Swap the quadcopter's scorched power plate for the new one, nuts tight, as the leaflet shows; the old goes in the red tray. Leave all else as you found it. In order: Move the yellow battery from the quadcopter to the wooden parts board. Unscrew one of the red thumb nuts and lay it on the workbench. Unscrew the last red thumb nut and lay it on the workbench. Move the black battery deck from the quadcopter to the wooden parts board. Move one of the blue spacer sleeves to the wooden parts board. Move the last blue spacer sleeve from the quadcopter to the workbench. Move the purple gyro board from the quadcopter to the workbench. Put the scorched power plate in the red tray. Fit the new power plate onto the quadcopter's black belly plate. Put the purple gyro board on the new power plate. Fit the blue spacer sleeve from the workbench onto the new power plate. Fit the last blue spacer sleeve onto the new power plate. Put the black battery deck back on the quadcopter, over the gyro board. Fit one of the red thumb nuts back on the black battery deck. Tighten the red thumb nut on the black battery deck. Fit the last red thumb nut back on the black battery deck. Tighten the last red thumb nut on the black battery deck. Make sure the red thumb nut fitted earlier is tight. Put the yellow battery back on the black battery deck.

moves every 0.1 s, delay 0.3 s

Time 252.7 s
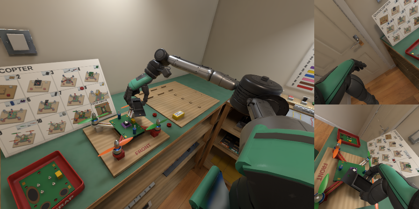C532 R484574373502600502406502467036t515521624i524572626m507572625r490542556l478542551e572534332 L384553243500600500571500429096t515512623i521394624m504394625r487393622l472396602e400547151 E454526

R479503471499483500500
R488506484500490500500
R495506493
R499505497500498501500
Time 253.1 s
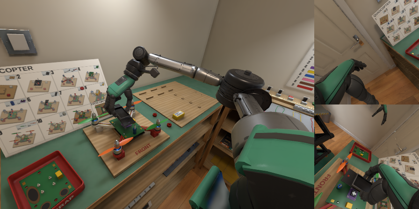C532 R471573355501600502424502435036t515521624i524572626m507572625r490542556l478542551e562532336 L384553243500600500571500429096t515512623i521394624m504394625r487393622l472396602e400547151 E454526

R500503498
hold
hold
R500500500
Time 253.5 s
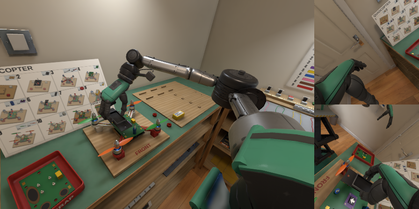C532 R469576352501600502429502430036t515521624i524572626m507572625r490542556l478542551e558532337 L384553243500600500571500429096t515512623i521394624m504394625r487393622l472396602e400547151 E454526

hold
R500500500
hold
Rt503520495m499490498r499501500
hold
R503499503
R509499510499500499500
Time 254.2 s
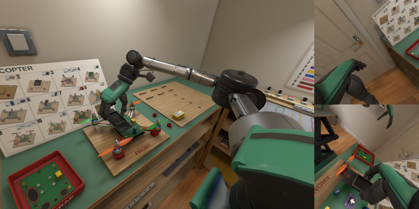C532 R468576352501600502428502430036t515521624i524572626m507572625r490542556l478542551e559533337 L384553243500600500571500429096t515512623i521394624m504394625r487393622l472396602e400547151 E454526

R515502516499501498500
R519505520499501498500
R516507517
R508508509e501499500
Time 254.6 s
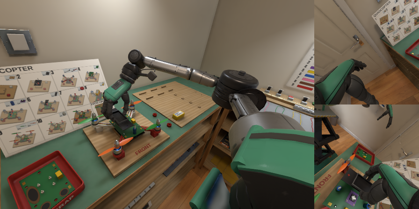C532 R471576355501600501428502430036t516521624i524572626m506572626r490543556l478542551e559533337 L384553243500600500571500429096t515512623i521394624m504394625r487393622l472396602e400547151 E454526

R502508502
R500506500
R500505499
hold
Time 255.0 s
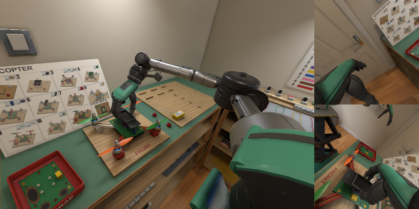C532 R476579360503600501428502431036t516521624i524572626m506572626r490543556l478542551e560534336 L384553243500600500571500429096t515512623i521394624m504394625r487393622l472396602e400547151 E454526

hold
hold
R500498500500500499500t500520495
R500496500
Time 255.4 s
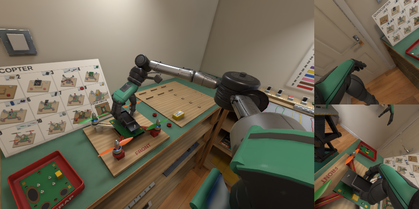C532 R476581360503600501428503431036t516521624i524572626m506571625r490543556l478542551e560534336 L384553243500600500571500429096t515512623i521394624m504394625r487393622l472396602e400547151 E454526

R500496501
hold
R500500501
R499500501
R498500500
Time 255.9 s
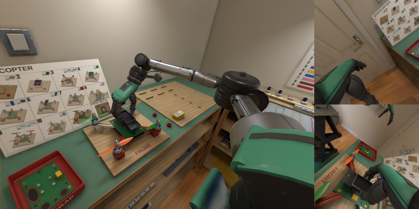C532 R476580360503600501428503431036t515521624i524572626m506572626r490543556l478542551e560533336 L384553243500600500571500429096t515512623i521394624m504394625r487393622l472396602e400547151 E454526

hold
R499500499
R500499498
hold
R502499499
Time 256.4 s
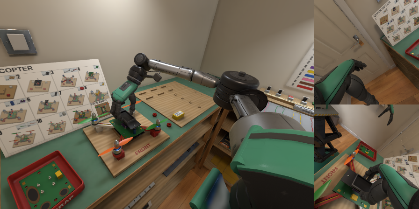C532 R476580360504600501428503431036t515521624i524572626m506572626r490543556l478542551e560533336 L384553243500600500571500429096t515512623i521394624m504394625r487393622l472396602e400547151 E454526

hold
R502500501
R501500502
R500500502
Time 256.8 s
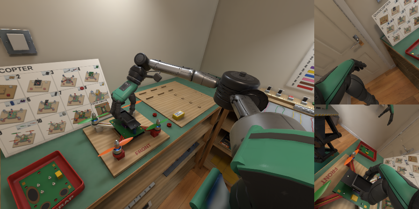C532 R476580360504600501428503431036t515521624i524572626m506572626r490543556l478542551e560533336 L384553243500600500571500429096t515512623i521394624m504394625r487393622l472396602e400547151 E454526

R499500501
R499501500
R500502499
R500503499
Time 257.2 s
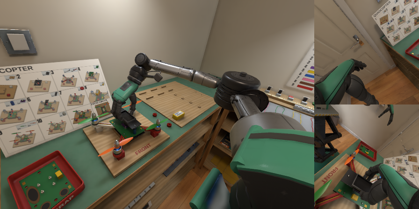C532 R476580360503600501428503431036t515521624i524572626m506572626r490543556l478542551e560534336 L384553243500600500571500429096t515512623i521394624m504394625r487393622l472396602e400547151 E454526

hold
hold
hold
R500503500
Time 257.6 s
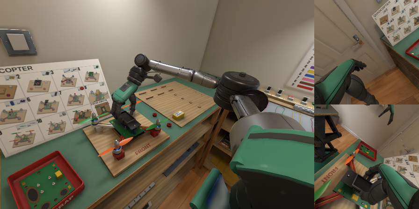C532 R476581360503600501428503431036t515521624i524572626m506572626r490543556l478542551e560534336 L384553243500600500571500429096t515512623i521394624m504394625r487393622l472396602e400547151 E454526

R500507500
R500507500
R501504500
R501502500
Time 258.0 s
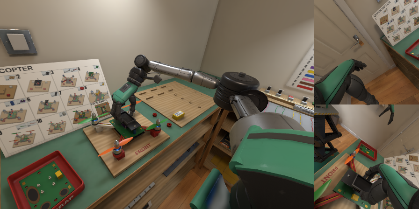C532 R476582360503600501428503431036t515521624i524572626m506572626r490543556l478542551e560534336 L384553243500600500571500429096t515512623i521394624m504394625r487393622l472396602e400547151 E454526

hold
hold
Rt501510498i500495499m500495498
Rt501500500i500499500m500499500
Rt500499500i500501500m500501500
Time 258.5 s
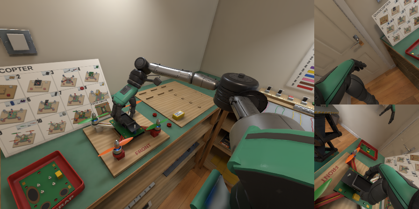C532 R476583360503600501428503431036t515521624i524572626m506572626r490543556l478542551e560535336 L384553243500600500571500429096t515512623i521394624m504394625r487393622l472396602e400547151 E454526

Rt500499500i500502500m500502500
R500500500t500499500i500503500m500503500
Rt500498500i500503500m500503500
Rt500492500i500508500m500508500r500498503l500499503
